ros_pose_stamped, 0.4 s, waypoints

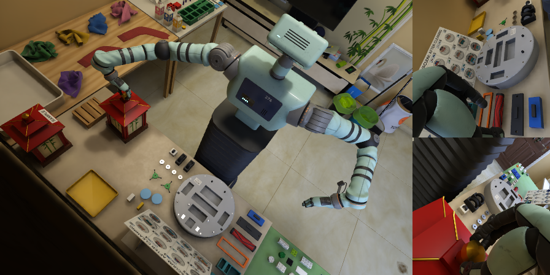R 310 -553 293, 0 0 -100, -14 99 0, 22, tips 13 22 104, 20 57 106, 5 56 105. L 173 465 335, 0 -1 -100, -64 77 -1, 18, tips 13 -18 104, 13 -60 106, 5 -37 63. Base. Camera 821 82 1320, -51 -15 -85, -59 77 22
right_pose: {position: {x: 0.3096, y: -0.5525, z: 0.2926}, orientation: {x: -0.072, y: 0.997, z: 0.000, w: 0.001}}
right_gripper: {position: 0.0222}
right_thumb: {thumb_x: 0.0129, thumb_y: 0.0216, thumb_z: 0.1044}
right_index: {index_x: 0.0201, index_y: 0.0567, index_z: 0.1057}
right_middle: {middle_x: 0.0052, middle_y: 0.0562, middle_z: 0.1053}
left_pose: {position: {x: 0.1725, y: 0.4651, z: 0.3351}, orientation: {x: 0.341, y: -0.940, z: 0.005, w: 0.002}}
left_gripper: {position: 0.0180}
left_thumb: {thumb_x: 0.0127, thumb_y: -0.0179, thumb_z: 0.1043}
left_index: {index_x: 0.0127, index_y: -0.0604, index_z: 0.1055}
left_middle: {middle_x: 0.0054, middle_y: -0.0366, middle_z: 0.0625}
base: {forward: 0.0000, left: 0.0000, turn_left: 0.000}

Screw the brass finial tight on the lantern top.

right_pose: {position: {x: 0.3097, y: -0.5525, z: 0.2923}, orientation: {x: 0.024, y: 1.000, z: 0.000, w: 0.001}}
right_gripper: {position: 0.0062}
right_thumb: {thumb_x: 0.0139, thumb_y: 0.0358, thumb_z: 0.1004}
right_index: {index_x: 0.0191, index_y: 0.0475, index_z: 0.1027}
right_middle: {middle_x: 0.0050, middle_y: 0.0479, middle_z: 0.1023}
left_pose: {position: {x: 0.1725, y: 0.4654, z: 0.3350}, orientation: {x: 0.341, y: -0.940, z: 0.005, w: 0.002}}
left_thumb: {thumb_x: 0.0127, thumb_y: -0.0183, thumb_z: 0.1046}
left_index: {index_x: 0.0126, index_y: -0.0611, index_z: 0.1057}
left_middle: {middle_x: 0.0054, middle_y: -0.0366, middle_z: 0.0626}
